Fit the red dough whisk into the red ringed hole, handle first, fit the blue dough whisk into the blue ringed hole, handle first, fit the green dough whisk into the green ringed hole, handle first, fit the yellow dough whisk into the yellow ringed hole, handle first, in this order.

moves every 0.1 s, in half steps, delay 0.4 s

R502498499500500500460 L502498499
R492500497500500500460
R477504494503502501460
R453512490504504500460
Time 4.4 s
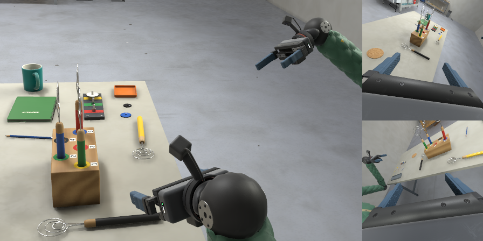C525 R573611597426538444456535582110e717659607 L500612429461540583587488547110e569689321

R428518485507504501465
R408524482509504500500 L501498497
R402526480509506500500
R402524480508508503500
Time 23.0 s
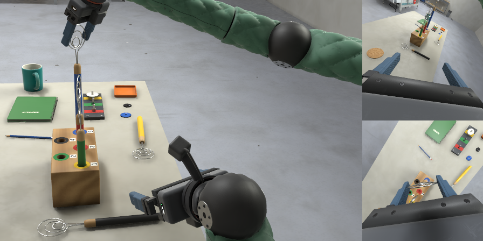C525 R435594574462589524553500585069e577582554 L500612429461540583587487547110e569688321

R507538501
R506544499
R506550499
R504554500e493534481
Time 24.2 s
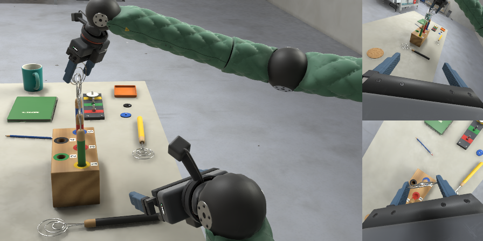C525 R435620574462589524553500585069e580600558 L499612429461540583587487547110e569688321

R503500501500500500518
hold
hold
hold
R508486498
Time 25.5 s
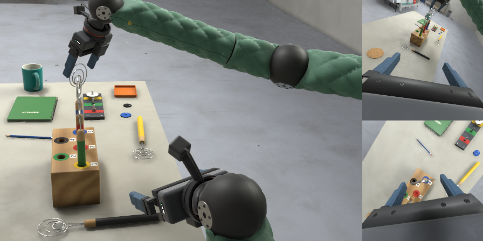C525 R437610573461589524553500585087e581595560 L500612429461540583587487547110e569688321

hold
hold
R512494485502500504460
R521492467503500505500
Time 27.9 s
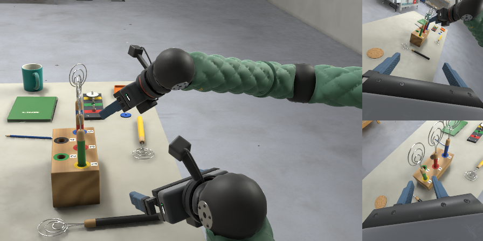C525 R464624517431562537548501588047e596615577 L499612429461540583587487547110e568688321

R476542514505498509500e488486490
R480520510e485478488
R490502507501500502500e488480490
Re491492491
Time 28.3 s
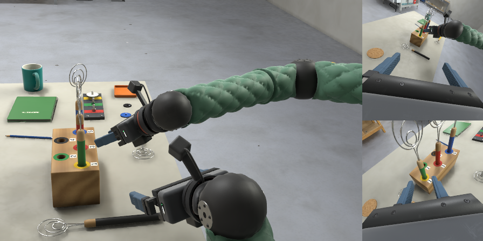C525 R459641519425553540547500588047e596611579 L499612429461540583587487548110e568688321

hold
hold
R503498501
hold
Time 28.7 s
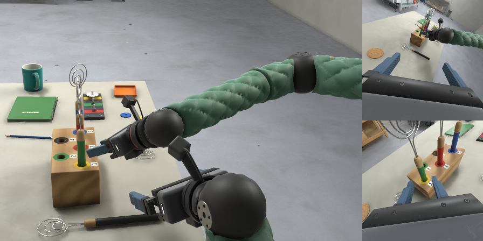C525 R455646521423550541547500588047e595607579 L499612429461540583587487547110e568688321

R503498501
R501498502
hold
R502496499
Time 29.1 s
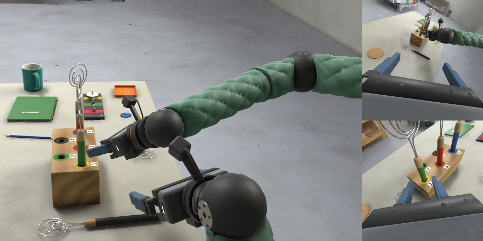C525 R455646521423550541547500588047e595607579 L499612429461540583587487548110e568688321

hold
hold
R494498505
R482500513
R468502521
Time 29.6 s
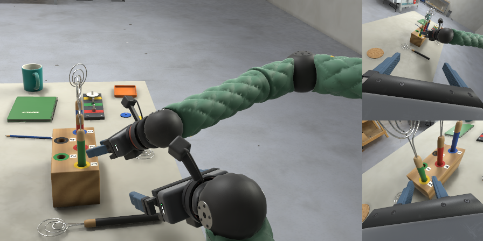C525 R455646521423550541547500588047e595607579 L499612429461540583587487548110e568688321

R458502523
R462502522
R471502517
R481500512
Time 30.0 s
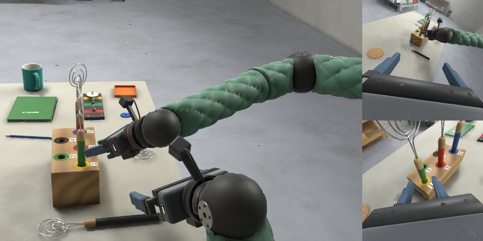C525 R451647524424550541547500588047e594608577 L500612429461540583587487548110e568688321

R488498508
R496496504
hold
R503496501
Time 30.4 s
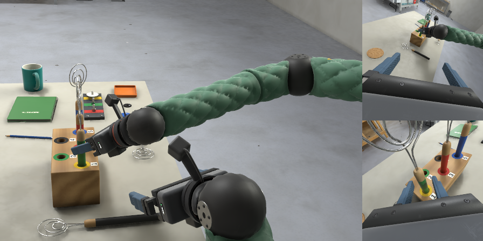C525 R443648528424550541547500588047e592608574 L499612429461540583587487548110e568688321

R503496501500498500460
R503496501500498500460
R503496501500500500460
R503496501500500500470
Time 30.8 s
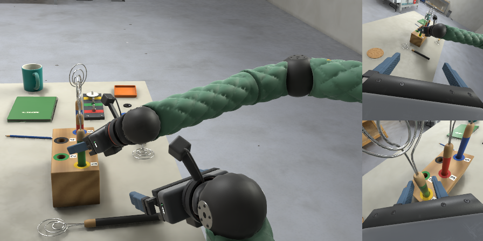C525 R442648528423550541547500588047e591608573 L500612429461540583587487548110e568688321

hold
hold
hold
hold
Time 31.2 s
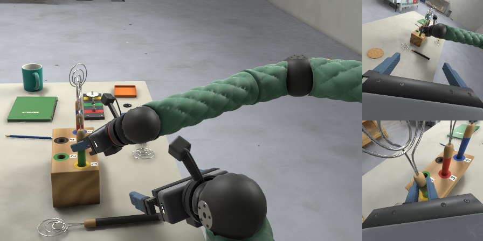C525 R442648528423550540546500589019e591608574 L499612429461540583587487547110e568688321

hold
hold
R504496498
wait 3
R503482501e494492492
R503466501e492480493
R504442500
R504426500
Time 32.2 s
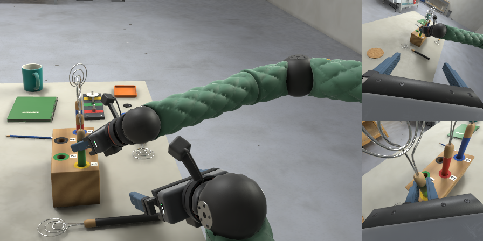C525 R442648528423550540546500589019e591608574 L499612429461540583587487547110e568688321

R503410501
R503410501
R501418502
R497430504e489468488
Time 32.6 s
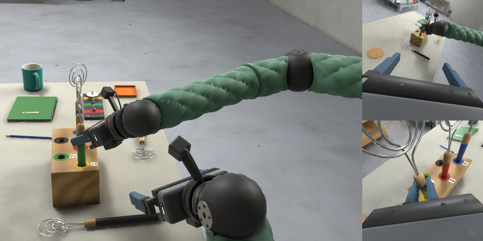C525 R442638528423550540546500589019e591602575 L499612429461540583587487547110e568688321

R487446509e487474482 Le498500501
R476460514e481482476
R463480523e478496471
R453484531
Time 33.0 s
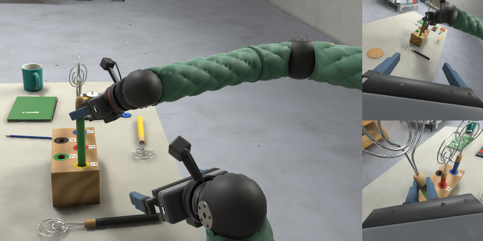C525 R442623528423550540546500589019e591593575 L500612429461540583587487547110e569688321

R454502530
R463512525
R479518515
R492518506
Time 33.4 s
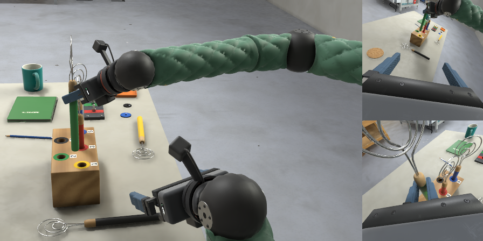C525 R433616533423551540546500589019e588590571 L499612429461540583587487548110e568688321

R500510504
hold
hold
hold
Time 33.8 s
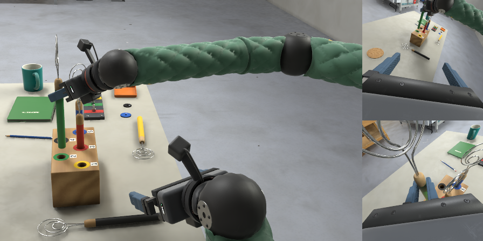C525 R427620537423550540546500589019e585592568 L499612429461540583587487548110e568688321

R502508499
R502520499
R504524498
R504524500
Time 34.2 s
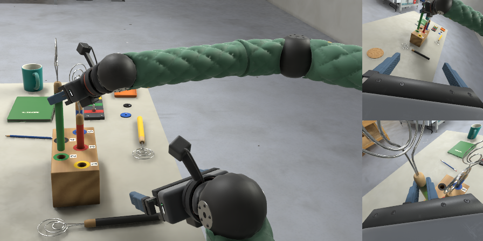C525 R427621537423550540546500589019e585593568 L500612429461540583587487548110e568688321

R504528500
R503536501
R503544501
R504550500
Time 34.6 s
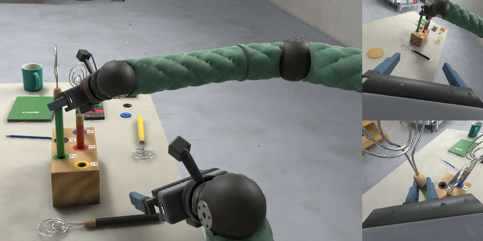C525 R427626537423550540546500589019e585596567 L499612429461540583587487547110e568688321

R504554498e493532481
R502552499
R504544500
R504532500498502501500
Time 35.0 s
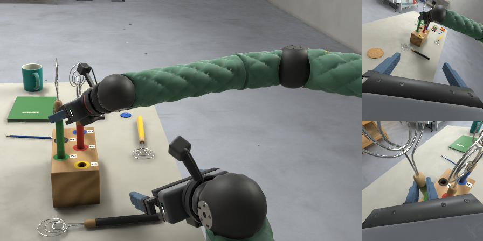C525 R427636537423550540546500589019e585602567 L499612429461540583587487547110e568688321

R504520500
R504510498500500500500
R502502499
hold
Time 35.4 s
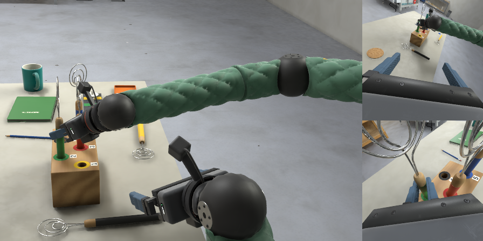C525 R427647537424550540547501588019e585607566 L499612429461540583587487547110e569688321

hold
hold
R503498501500500500527
hold
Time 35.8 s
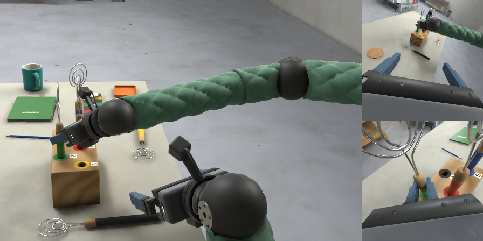C525 R427648537424550540547500588019e585608565 L500612428461540583587487547110e569688321

hold
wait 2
R504494500
R512494496
R521492489
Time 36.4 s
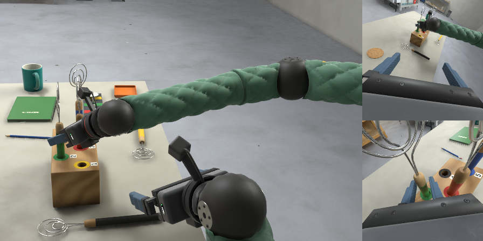C525 R427649537424550540547500588046e585608565 L499612429461540583587487548110e568688321

R536490482
R551486477
R552486478
R538490481e506498508
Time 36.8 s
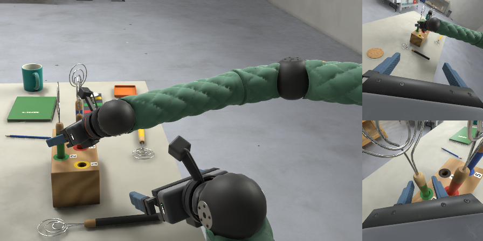C525 R428648536424550540547500588046e586608566 L499612429461540583587487547110e568688321

R522494491
R511496495
hold
hold
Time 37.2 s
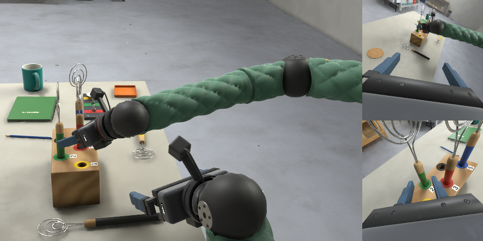C525 R437646532423550540547500588046e590607572 L500612429461540583587487547110e568688321

R503496501
R508498507498502501500
R516502519497508499500
R530510541494514496500
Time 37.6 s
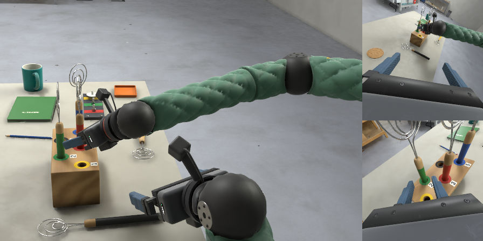C525 R439646531424550540547500588046e590607573 L499612429461540583587487547110e568688321

R544516565490522494500
R556520584487528491500e525514528
R559520587487528491500
R559522591486530489500
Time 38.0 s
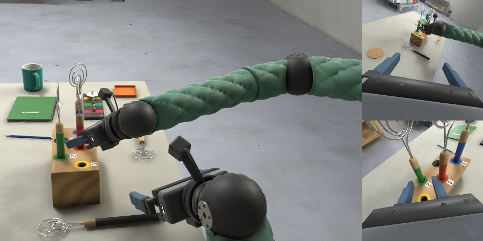C525 R442648535426552543552502586046e592608575 L499612429461540583587487547110e568688321

R558524592486530489500
R555522591486530489500
R553520592486530489500
R551518593487532491500e520506517
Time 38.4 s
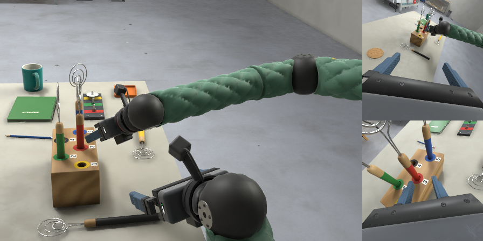C525 R454653553440562552569506572046e600611583 L500612429461540583587487548110e568688321

R550518594487532491500e515508512
R544516596486530489500e511510508
R539516599486530489500
R534514599487530491500
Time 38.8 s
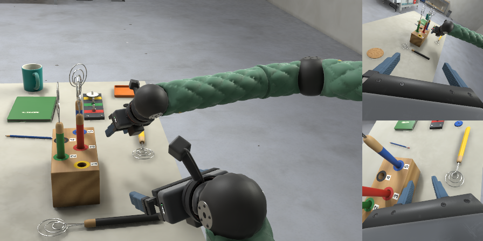C525 R465658573458571556584507554046e607613589 L499612429461540583587487547110e568688321

R533516596487530491500
R528520591487530491500
R524526580488526490500
R518526558492520493500
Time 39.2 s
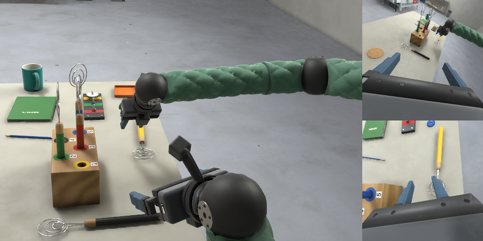C525 R474663595476580555594505533046e611614593 L500612429461540583587487547110e568688321

R512522532496514496500
R507514514497508499500
hold
R503498501500500500500
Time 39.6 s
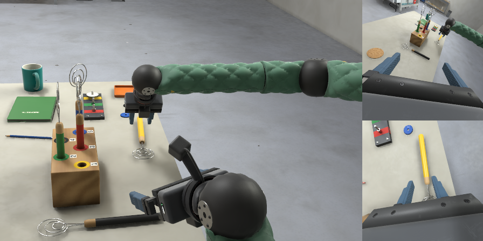C525 R478669612492586551599501514046e610616592 L499612429461540583587487548110e569689321

hold
hold
hold
R503508501
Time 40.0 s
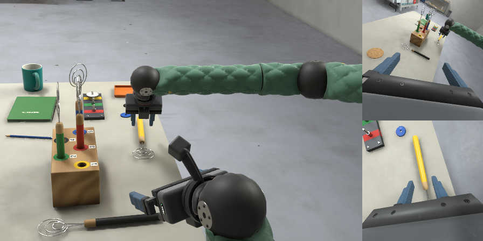C525 R479671614494586550599500511046e609617591 L500612429461540583587487547110e569689321

R503520505
R501538511
R501548515
R502544513
R503530510
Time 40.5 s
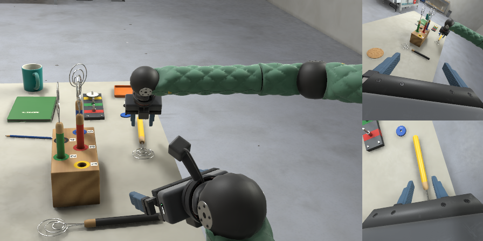C525 R479673614495586550599500511046e609618590 L500612429461540583587487548110e569689321

R503520505
R504514504
R504506503
hold
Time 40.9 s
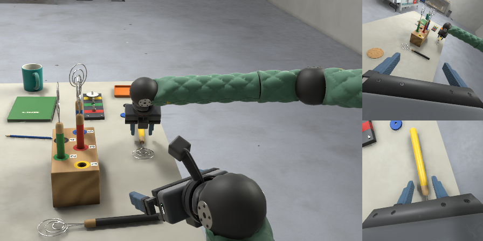C525 R478683617495586550599500511046e608622588 L499612429461540583587487548110e569688321

hold
R503496501500500500460
R503496501500500500460
R504496498500500500460
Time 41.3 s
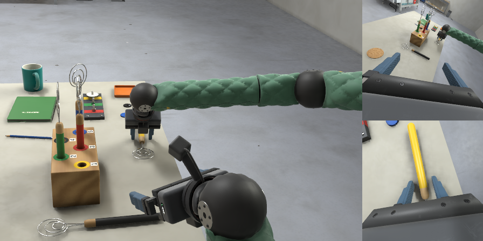C525 R479686617495586550599500511046e608623588 L500612429461540583587487547110e569689321

R504496498500500500461
hold
hold
hold
hold
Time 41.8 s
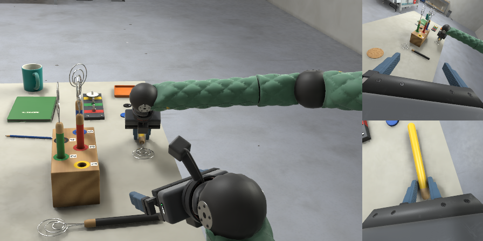C525 R479685617495586550599500511019e608623588 L499612429461540583587487547110e569689321

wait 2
R503482501
R503464501498500501500
R504436498495502503500
R503414496491506505500
R500400491482510509500
R499404485475514513500
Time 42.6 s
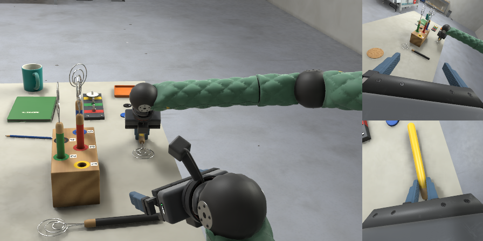C525 R478683618495586550599500511019e608621589 L499612429461540583587487547110e569689321

R499410485471518513500
R496418484469518514500
R496422479470518515500
R495422478470518515500
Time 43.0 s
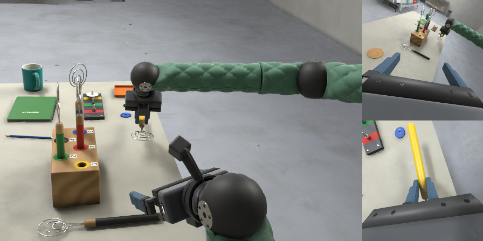C525 R478663616492592539600507503019e610614592 L500612429461540583587487547110e569689321

R493422472470518515500
R492422466469518514500
R489424461469518514500
R487426457470518515500
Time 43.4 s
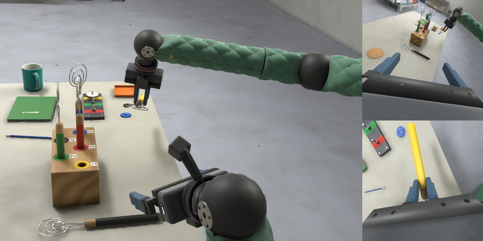C525 R477646611486597519598517487019e610610593 L499612429461540583587487547110e569689321

R486434451470518515500
R484438445470518515500
R480444438470516515500
R477452433470516515500
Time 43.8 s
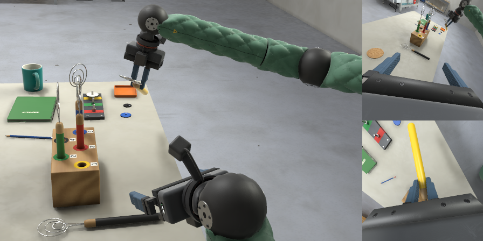C525 R474632604478598501593521471019e609608593 L499612429461540583587487547110e569689321

R477464427470516515500
R476472425470518515500
R476478425469518514500e480542470
R476484420470518515500
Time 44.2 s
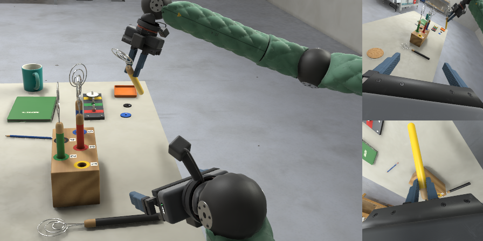C525 R469619590464592481585523452019e608610591 L500612429461540583587487547110e569689321

R474490421470518515500
R474490421470518515500
R474488421470516515500
R475488419468516516500
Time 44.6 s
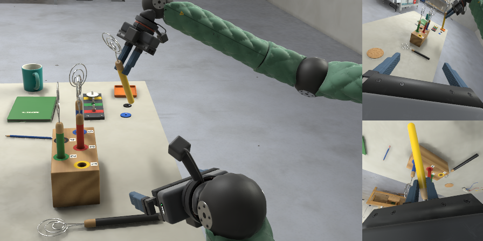C525 R463615576453583469576519438019e606619587 L500612429461540583587487548110e568689321

R473488420468518516500
R472490418470518515500
R470490405475516513500e473550442
R468496402480512510500e469540439
